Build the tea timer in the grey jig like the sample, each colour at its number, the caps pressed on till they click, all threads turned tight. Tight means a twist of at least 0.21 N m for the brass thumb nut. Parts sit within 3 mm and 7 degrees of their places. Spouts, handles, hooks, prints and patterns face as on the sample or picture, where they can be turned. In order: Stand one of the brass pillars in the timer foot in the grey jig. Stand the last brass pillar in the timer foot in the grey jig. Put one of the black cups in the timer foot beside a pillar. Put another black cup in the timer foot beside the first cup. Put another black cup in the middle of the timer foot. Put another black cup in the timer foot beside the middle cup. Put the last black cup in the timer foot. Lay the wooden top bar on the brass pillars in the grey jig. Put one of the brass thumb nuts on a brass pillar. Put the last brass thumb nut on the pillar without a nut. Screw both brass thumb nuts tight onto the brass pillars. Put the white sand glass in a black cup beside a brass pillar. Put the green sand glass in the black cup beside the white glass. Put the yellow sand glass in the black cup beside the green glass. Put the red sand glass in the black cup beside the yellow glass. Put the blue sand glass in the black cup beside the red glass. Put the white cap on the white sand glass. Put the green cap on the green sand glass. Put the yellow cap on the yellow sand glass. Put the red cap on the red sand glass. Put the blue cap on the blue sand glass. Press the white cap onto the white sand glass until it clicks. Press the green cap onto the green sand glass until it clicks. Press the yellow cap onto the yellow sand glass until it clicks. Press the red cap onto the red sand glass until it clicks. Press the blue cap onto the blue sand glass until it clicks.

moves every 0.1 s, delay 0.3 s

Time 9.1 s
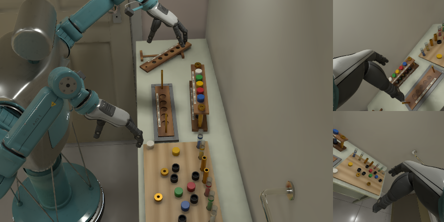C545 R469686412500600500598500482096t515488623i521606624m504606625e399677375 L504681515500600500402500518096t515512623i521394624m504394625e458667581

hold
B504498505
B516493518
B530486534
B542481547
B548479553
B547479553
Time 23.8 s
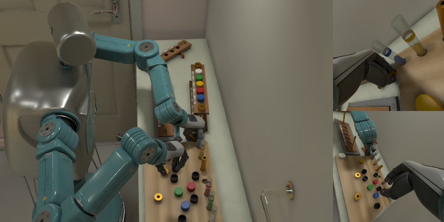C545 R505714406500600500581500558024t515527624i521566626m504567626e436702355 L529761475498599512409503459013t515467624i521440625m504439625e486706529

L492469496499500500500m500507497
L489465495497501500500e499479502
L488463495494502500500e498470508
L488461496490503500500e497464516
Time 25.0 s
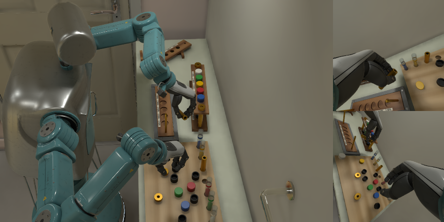C545 R505714406500600500581500558024t515527624i521566626m504567626e436702355 L518726472497597477405490471012t515467624i521440625m504439625e486687546

L492490507482504499500
L492493507482504499500
L493495507483504498500
L493496507483504497500e493520531
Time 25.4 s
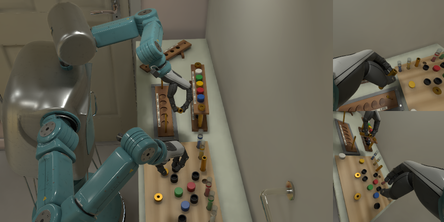C545 R505714406500600500581500558024t515527624i521566626m504567626e436702355 L514721474496588453403486481012t515467624i521440625m504439625e486691561

L493497507482504497500e491522530
L493499507482504497500
L494500507482503497500
L494501506482503497500
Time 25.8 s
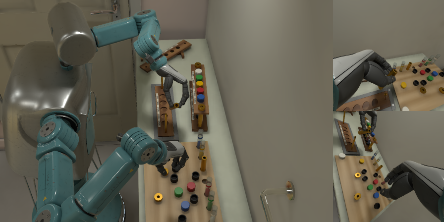C545 R505714406500600500581500558024t515527624i521566626m504567626e436702355 L511718476496573432402485490012t515467624i521440625m504439625e485700574

L493501506482503496500
L493502507483502496500
L494503507483502496500
L494503506482502496500
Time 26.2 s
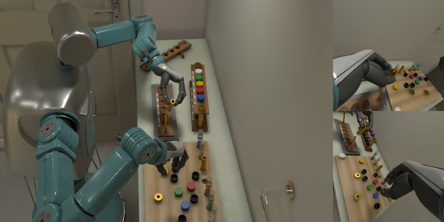C545 R505714406500600500581500558024t515527624i521566626m504567626e436702355 L508717478495553415401488498012t515467624i521440625m504439625e480712586

L494504506482502495500e479534513
L494504505482501495500e478534510
L494504505484501496500e479534505
L496502503490501498500e486523502
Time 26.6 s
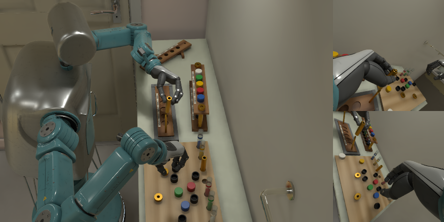C545 R505714406500600500581500558024t515527624i521566626m504567626e436702355 L505717481495530405400495504012t515467624i521440625m504439625e472726593

L499501501e494509500
L500500500499500500500e499501500
hold
hold
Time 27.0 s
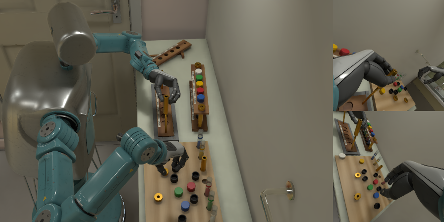C545 R505714406500600500581500558024t515527624i521566626m504567626e436702355 L503718482495512401400500505012t515467624i521440625m504439625e465739596

hold
L500501500501500498500t501482494
L500503500502500497500
L500506500
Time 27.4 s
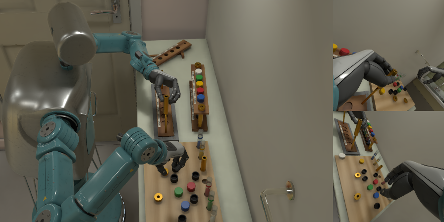C545 R505714406500600500581500558024t515527624i521566626m504567626e436702355 L503718482495512401400500505012t515467624i521440625m504439625e464739596

L500509500
L500517500
L500524500
L500531500
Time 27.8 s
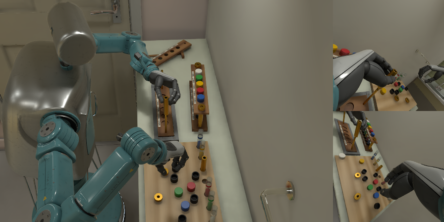C545 R505714406500600500581500558024t515527624i521566626m504567626e436702355 L503720482495514401400503505012t514467624i521440625m504439625e464739597

L500535500
L500536500
L500534500e486515499
L500527500
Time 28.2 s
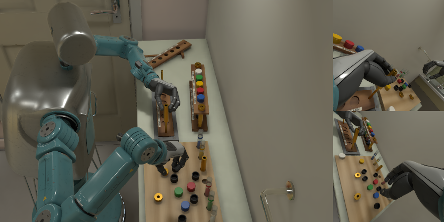C545 R505714406500600500581500558024t515527624i521566626m504567626e436702355 L503731482495514401400503505012t514467624i521440625m504439625e460746596

L500519500t501486496i500509497m501505498
L500510500t500495499i500503499m500502499
Lt500501500i500499500m500499500
Lt500501500
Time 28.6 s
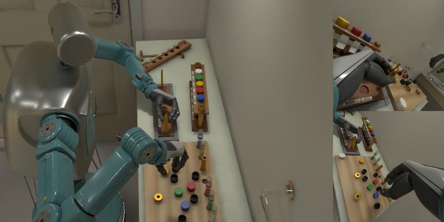C545 R505714406500600500581500558024t515527624i521566626m504567626e436702355 L503744482495514401400503505012t514467624i521440625m504439625e453753596

Lt500502500i500498500m500498500
Lt500502500i500498500m500497500
Lt500505500i500494500m500494500
hold
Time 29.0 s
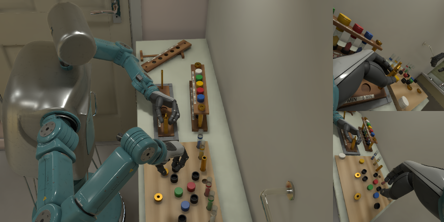C545 R505714406500600500581500558024t515527624i521566626m504567626e436702355 L503745482495514401400503505016t514469624i521438625m504438625e452754596

hold
Lt501502500
hold
hold
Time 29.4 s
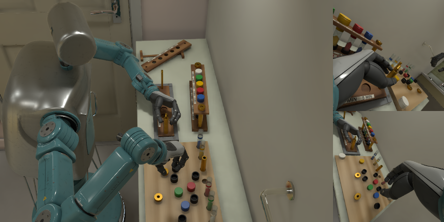C545 R505714406500600500581500558024t515527624i521566626m504567626e436702355 L503745482495514401400503505026t514473624i521433625m504433625e452754596

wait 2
R504487504500501500500 L500488506504500498500
R509477510500503500500 L501475513507501496500t500502500i500498500m500497500
R521485523500507500500 L502470519511501494500t500508500i500492500m500492500
R532501533500511500500 L503473521514502492500t500513500i500487500m500487500
R536515537500512500500 L504477521516503491500t500517500i500483500m501484500
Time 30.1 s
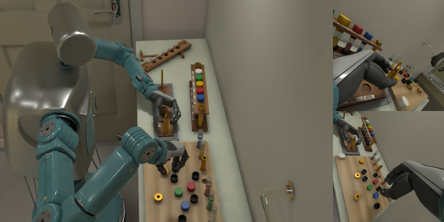C545 R505712406500600500582500558024t515527624i521566626m504567626e437701356 L503743483495516401400504505028t515474624i521432625m504432625e453752597

R534523537500512500500 L505481521516504491500t500514500i500487500m501487500
R531531534500512500500e529496517 L504484521516504491500i500492500
R530536531500511499500e527498515 L504485521516504492500
R527540528500509499500e525502516 L504486522517505492500e492450512
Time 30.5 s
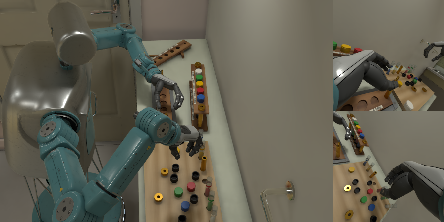C545 R517711418500600500589500546024t515527624i521566626m504567626e451696361 L505733492496535406401513510051t515486625i521420626m504420625e458732606

R524542526500508499500 L504486524517505492500e489453509
R517539519500506499500 L504486527516505492500
R510532511500504499500 L503487530516506493500
R504519504 L502488532516507493500
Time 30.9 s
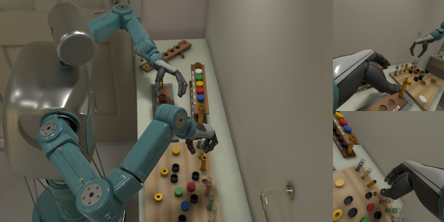C545 R530725432499600500595501532024t515527624i521566626m504567626e463695368 L506727501496556417405522520068t515494624i521412626m505412625e456712612

L501490536516507494500
L499494542516507494500
L497496547515507495500
L497499551514507496500
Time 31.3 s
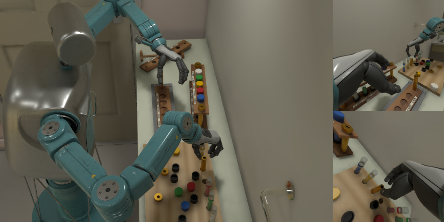C545 R535738437500600500597500526024t515527624i521566626m504567626e469698371 L508723514497574433409526533068t515495624i521412626m505412625e449699616

L497500552514507496500
L497501552513507496500
L497501552513507497500
L497501553513507497500
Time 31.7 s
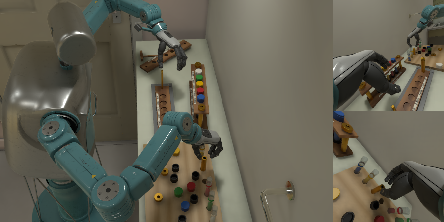C545 R535738437500600500597500526024t515527624i521566626m504567626e469698371 L508721534498587450415525547068t515495624i521412626m505412625e439700621

L497501552513506498500
L497503551513506498500
L497505550513506498500e491499503
L498510547512506499500e492500502
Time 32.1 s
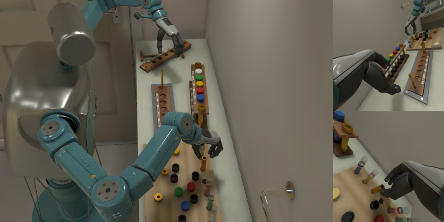C545 R535738437500600500597500526024t515527624i521566626m504567626e469698371 L507722557498595467422519559068t515495624i521412626m505412625e430702623

L498516542510506499500e494502501
L499523536509505499500e493504501
L499527531507503499500
L499530526506502500500
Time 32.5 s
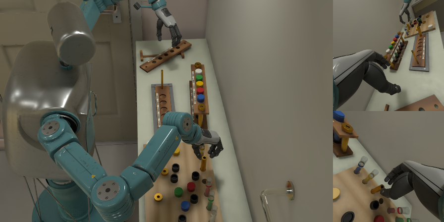C545 R535738437500600500597500526024t515527624i521566626m504567626e469698371 L505724579499599485428510568068t515495624i521412626m505412625e426702624

L499532521505502500500
L500533517503502500500
L499532514503502500500
L499530513
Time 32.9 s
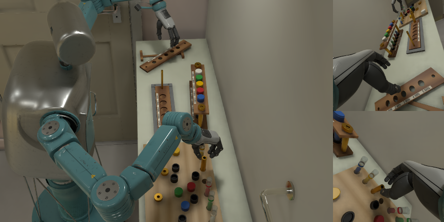C545 R535738437500600500597500526024t515527624i521566626m504567626e469698371 L505735593500600495432503573068t515495624i521412626m505412625e423704625

L500526511502501500500
L500516506
hold
hold
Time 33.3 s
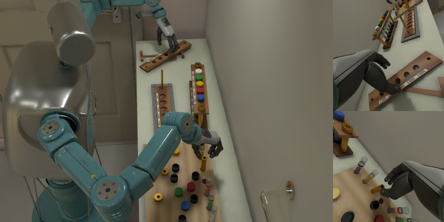C545 R535738437500600500597500526024t515527624i521566626m504567626e469698371 L505749600499600499434500575068t515495624i521412626m505412625e421706625

hold
hold
R500507500
R500514499501500501500t500504500i500496500m500497500
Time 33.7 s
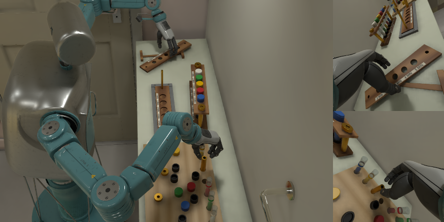C545 R535738437500600500597500526024t515527624i521566626m504567626e469698371 L505753602499600500434500575068t515495624i521412626m505412625e421707625

R501517499t500506500i500494500m500494500
R501515500i500494500
R500509500t500505500i500494500m500494500
Rt500501499i500498499m500499499
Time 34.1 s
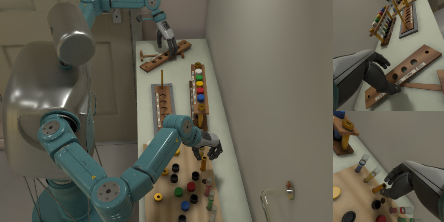C545 R535742437500600500597500526021t515529624i521565626m504565626e469699371 L505753602499600500434500575068t515495624i521412626m505412625e421707625

R500501500t501508498i500494498m500498499
Rt502515495i499490496m500497498
Rt502519493i499487495m500495498
R500498500
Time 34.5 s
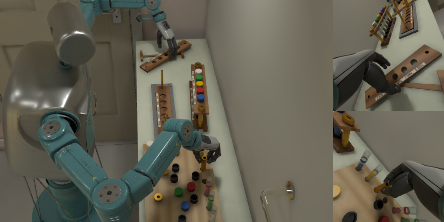C545 R535745437500600500597500526013t515532625i521561626m504560625e469701371 L505753602499600500434500575068t515495624i521412626m505412625e421707625

R500485500t503517494i499485495m500496499
R500469500
R499456501i500484494
R499449504i500484494e503477507
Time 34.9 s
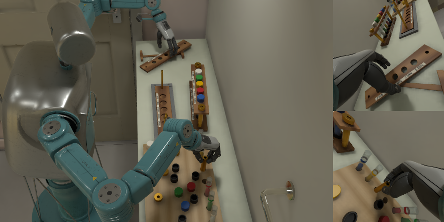C545 R535744437499600501597501526009t514535623i521561626m504557624e469701371 L505753601499600500434499575068t515495624i521412626m505412625e421707625

R497447510
R494451518
R489463531t504515495i498486495m500499499
R486475541
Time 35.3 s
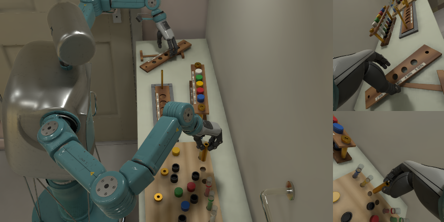C545 R535725438500600501597500526008t514535623i522560626m504556624e469694373 L505753601499600500434499575068t515495624i521412626m505412625e421707625

R484488548e516480528
R483496550
R482500551
R482500551
